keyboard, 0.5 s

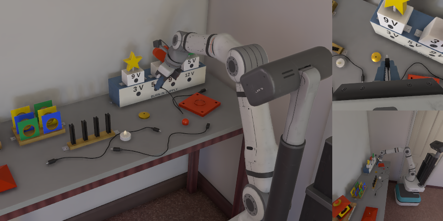R -8 835 1474, -39 90 20, 47 0 88, 11. Camera 1696, 1 54 84, 100 -2 0

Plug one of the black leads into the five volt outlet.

> d25 f42 w35 e20 x10
